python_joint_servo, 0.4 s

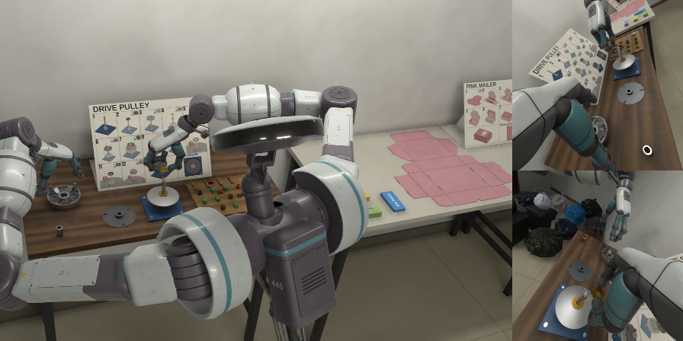R joints 124 52 -102 108 102 -45 -13, 690 -100 145, -5 4 -100, 42 91 1, 13, tips 24 34 133, 26 79 136, 9 55 86. L joints 86 42 -42 88 90 -85 -43, 784 217 153, 0 0 -100, -23 97 0, 119, tips 21 14 152, 30 -130 153, 6 -130 155. Torso joints 422. Camera -622 759 1326, 58 -57 -59, -62 -77 13
right.servo_j([2.160, 0.903, -1.773, 1.891, 1.786, -0.794, -0.229])
right.gripper.move(0.013)
right.move_thumb(0.024, 0.034, 0.133)
right.move_index(0.026, 0.079, 0.136)
right.move_middle(0.009, 0.055, 0.086)
left.servo_j([1.499, 0.736, -0.730, 1.529, 1.563, -1.484, -0.744])
left.gripper.move(0.119)
left.move_thumb(0.021, 0.014, 0.152)
left.move_index(0.030, -0.130, 0.153)
left.move_middle(0.006, -0.130, 0.155)
torso.move(0.422)

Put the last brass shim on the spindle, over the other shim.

right.servo_j([2.163, 0.917, -1.780, 1.931, 1.739, -0.768, -0.195])
right.gripper.move(0.009)
right.move_thumb(0.024, 0.036, 0.132)
right.move_index(0.026, 0.076, 0.135)
left.servo_j([1.499, 0.737, -0.730, 1.531, 1.563, -1.484, -0.742])
left.move_thumb(0.021, 0.013, 0.152)
left.move_index(0.030, -0.130, 0.154)
